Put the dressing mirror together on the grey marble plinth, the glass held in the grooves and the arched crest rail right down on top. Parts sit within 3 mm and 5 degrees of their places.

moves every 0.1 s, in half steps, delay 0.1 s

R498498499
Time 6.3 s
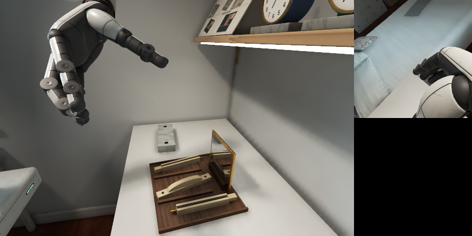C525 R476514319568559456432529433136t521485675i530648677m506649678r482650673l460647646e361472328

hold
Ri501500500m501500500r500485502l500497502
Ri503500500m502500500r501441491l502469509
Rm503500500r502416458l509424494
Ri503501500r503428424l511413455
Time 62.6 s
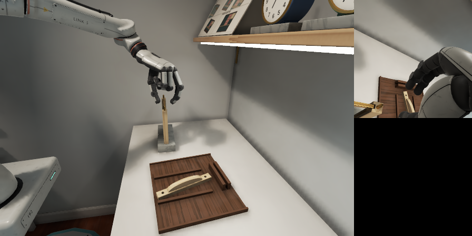C525 R488558403503599486592492462046t521533677i534600678m509600678r486557594l470555585e377475354

R533574407502546501500
R535580411501546498500
R535582415501544496500
R535582418499542494500
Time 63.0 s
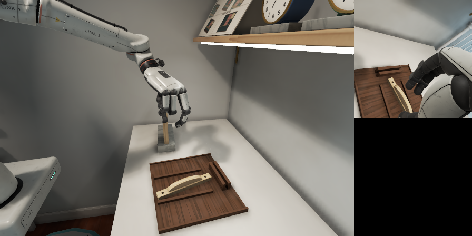C525 R495572386498599488577494436046t521533677i534600678m509600678r486557594l470555585e386479356

R535582415497542491500
R534578417498540489500
R525568426497536491500
R519556438497530491500
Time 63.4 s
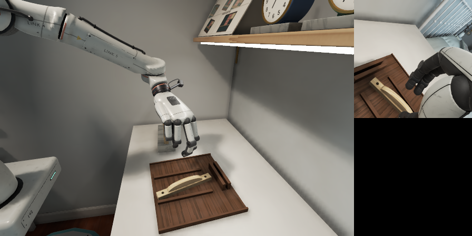C525 R503591366501599488550489414046t521533677i534600678m509600678r486557594l470555585e398485358

R510538459497520493500
R503520478498510496500
R501506491
R498502496
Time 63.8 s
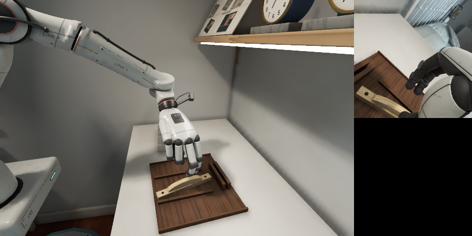C525 R505597361503599487541487410046t521533677i534600678m509600678r486557594l470555585e402487358

R498500499
hold
hold
hold
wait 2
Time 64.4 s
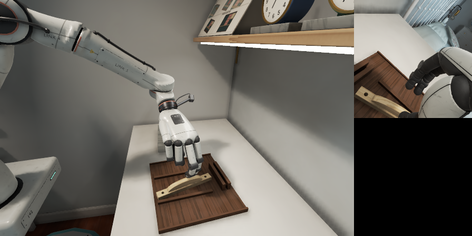C525 R505597361503599486541486410046t521533677i534600678m509600678r486557594l470555585e402488358

hold
R500516500500502500500t500507500i500495500m500494500
R502532501
R503540499m500494500
R501540498t500505500i500495500m500494500
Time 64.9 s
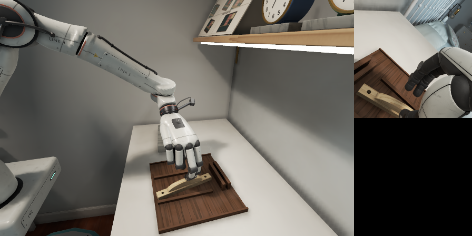C525 R505603361503599486541486410035t521539677i534595678m509595678r486557594l470555585e405490360

R498536499500500500500t500504500i500495500m500494500
R498530499t500504500i500495500m500494500
R498522499t500504500i500495500m500494500
R497516498t500505500i500495500m500494500
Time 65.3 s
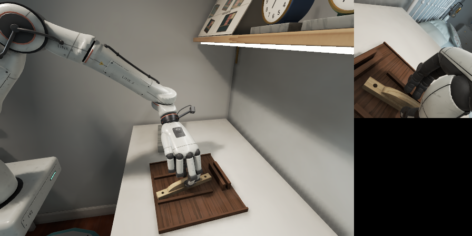C525 R505610361502599486541486410024t521544677i534590678m509588678r486557594l470555585e408493361

R498508499t500505500i500495500m500494500
R499502497t500505500i500495500m500494499
Rt500505500i500495500m500494499
R498500499t500500499i500495500m500499499
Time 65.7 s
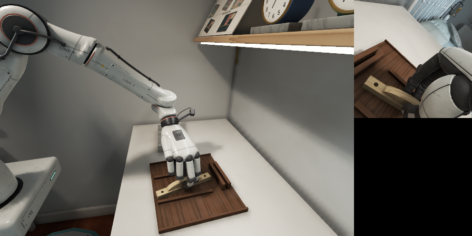C525 R505611361502599486541486410014t521548677i534583678m509582679r486557594l470555585e409493361

Rt500500499i500495500
Rt501508498i499498499m500496498
R498498499t502519495i498494497m499491497r500501496l500501497
R498492499t503528491i497490496m499487495r500500496l501500496
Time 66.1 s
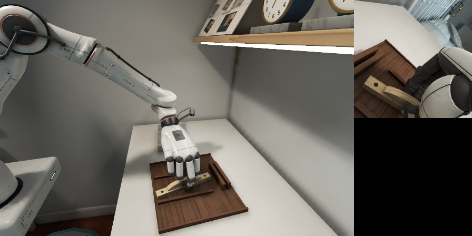C525 R505612361502599486541486410012t521549677i534582678m509582678r486557593l470555584e409493361

R500484500t503529490i498487495m499485494r500500496l501501496
R502470501500498500500r500500496l501501496
R500458507500496500500r500500496
R498440521500492500500i497487495r500500496l500501497
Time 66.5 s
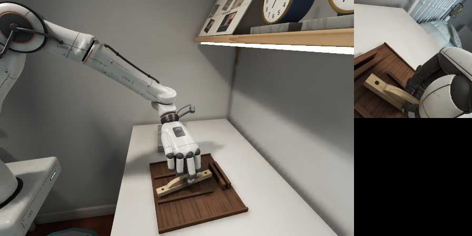C525 R506606362503599486542486410010t522550677i534581678m510581678r486557588l470557579e406491360

R499428538501484498500t502528490m498486493r500501496l500501497
R500420558501476498500
R499416571500470500500r499501496l500501497
R498414580500466500500
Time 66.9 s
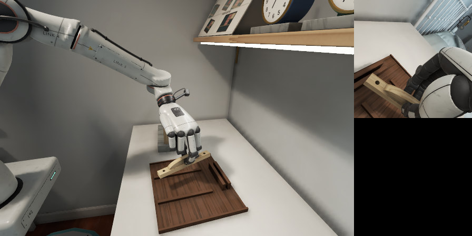C525 R506589374506599487557486419010t521550677i533582678m508581678r486558584l470558576e398485360

R495414583501462498500r499501497l500501497
R494416585501460498500
R493418584503460499500r500502498l500501498
R489420589503458499500
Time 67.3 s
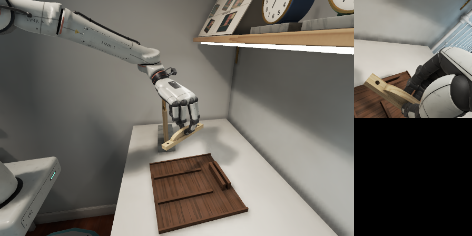C525 R505571393510599489578486439010t521550677i533582678m508581678r486559581l469559573e389481359

R484424590501458498500
R475428592501458498500r500502499
R468430592501458498500
R457440591501458498500
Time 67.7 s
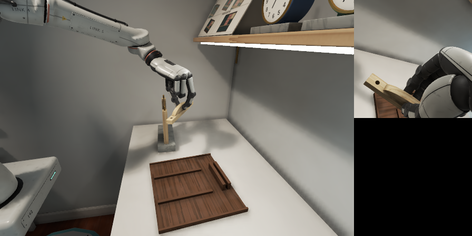C525 R499554416514599492594484471010t521550677i533582678m508581678r486561579l469559572e382478359

R449452591502460501500
R442466591501462503500
R439478589501462503500
R443494575503468502500
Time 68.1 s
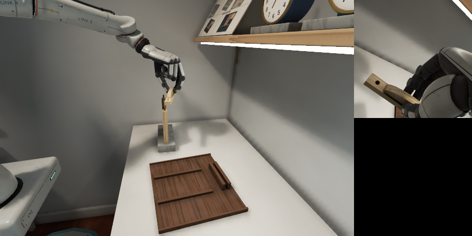C525 R487547437515599495599485499010t521550677i533582678m508581678r486561579l469559572e376476358

R453508557503476502500
R470522535502484504500
R483526518502492504500
R493520503
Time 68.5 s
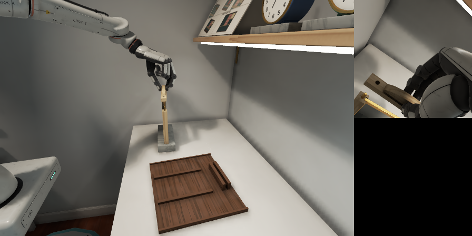C525 R481552444513599497599487509010t521550677i533582678m508581678r486561579l469559572e375476359

R497512498
R499504497
R499500497t501528490
hold
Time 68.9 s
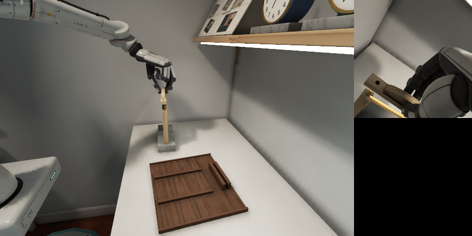C525 R481553444513599498599487509010t521550677i533581678m508581678r486561579l469559572e375476359

hold
hold
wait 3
R499504497498496503500
R501510498496492507500
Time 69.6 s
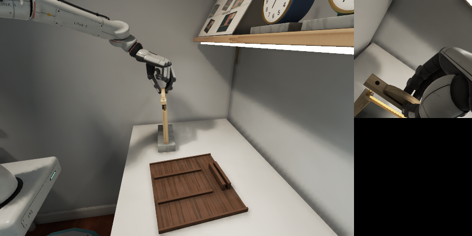C525 R481554444511599497599489511010t521550677i533581678m508581678r486561579l469559572e375476359

R501512498497494505500
R499508497
R498506496
R498506496
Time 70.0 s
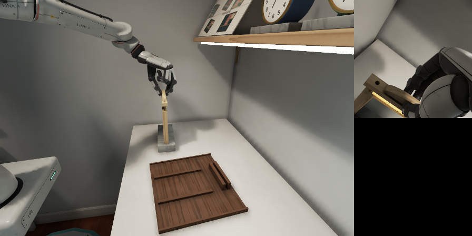C525 R481556444510599496599491513010t521550677i533581678m508581678r486561579l469559572e376477360

R498506499
R498506499
R499506497
R499506497
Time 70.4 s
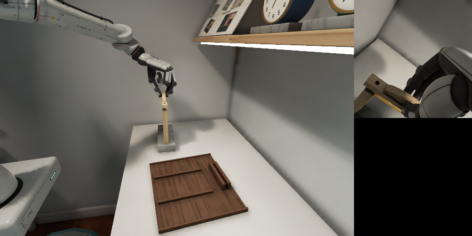C525 R481558444510599496599491513010t521550677i533581678m508581678r486561579l469559572e376477360

hold
hold
hold
R498504496
R498510496
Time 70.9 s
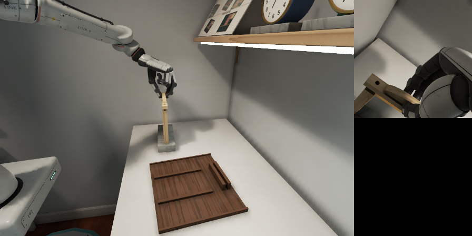C525 R481559444510599496599491513010t521550677i533581678m508581678r486561579l469559572e376477360

R498512499
R498508499
R499506497
R498502496
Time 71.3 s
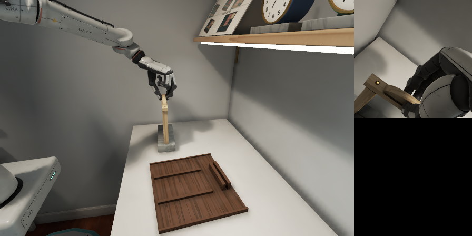C525 R481562444510599496599491513010t521550677i533581678m508581678r486561579l469559572e377477361

Rt500528490
R498498499
hold
hold
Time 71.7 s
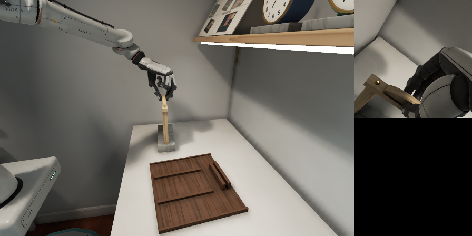C525 R481562444510599496599491513010t521550677i533581678m508581678r486561579l469559572e377477361

Rt500521493i498490496m500490495
Rt500507498i500497499m500496499
Rt500499500i500501500m500501500
Rt500499500i500501500
Rt500499500i500502500m500502500
Rt500498500i500502500m500502500
Rt500495500i500506500m500507500r500499502l500499502
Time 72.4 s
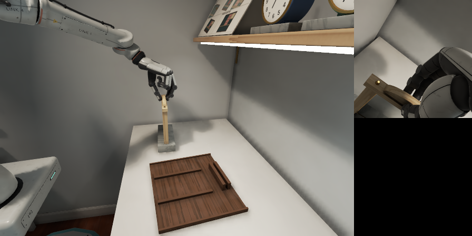C525 R481562444510599496599491513016t521547677i533584678m509584679r486561579l469559572e377477361

Rt500489499i500511500m500512499
Rt500486499i500515500m500515499r500497508l501497507
Rt501484500i500517500m500517500r500498505l501498504
Rt501488500i500513500m500513500r500498509l501498508
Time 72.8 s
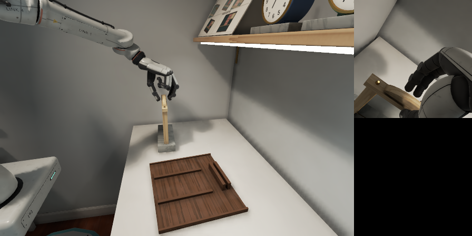C525 R481562444510599496599491513045t521533676i533600678m509600678r486558586l469557578e377477361

Rr500499507
Rt500497500r500499507l501499506
Rr500500503
hold
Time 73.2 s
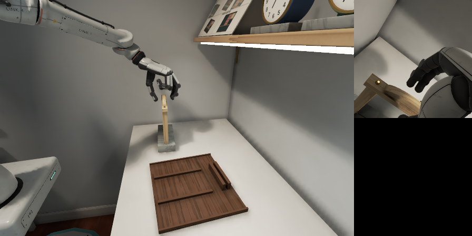C525 R481562444510599496599491513060t521526677i533607678m509607678r486557594l470555584e377477361

hold
R498496496
R498492496
R499486497
R498472496
R494458494
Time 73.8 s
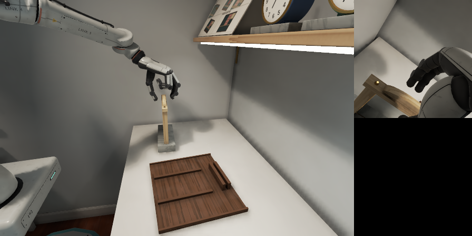C525 R481559444510599496599491513060t521526677i533607678m509607678r486557594l470555584e376477360

R488444490
R483438486
R477436480
R476444479
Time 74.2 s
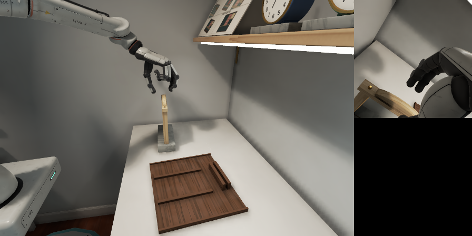C525 R479548442510599496599490513060t521526677i533607678m509607678r486557594l470555584e372475356

R481460485
R489476491
hold
R498496496
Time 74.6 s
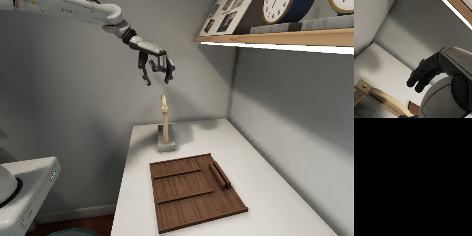C525 R475541440510599496599491513060t521526677i533607678m509607678r486557594l470555584e370474354

hold
hold
hold
hold
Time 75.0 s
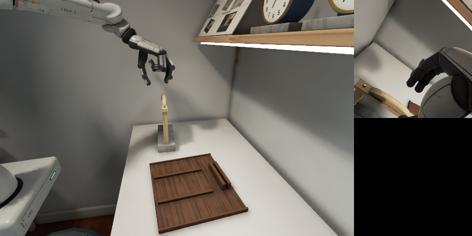C525 R475541440510599496599491513060t521526677i533607678m509607678r486557594l470555584e370474354

hold
hold
hold
hold
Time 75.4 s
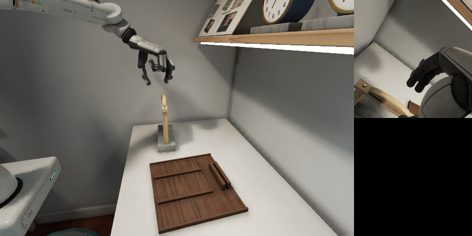C525 R475541440510599496599491513060t521526677i533607678m509607678r486557594l470555584e370474354

done
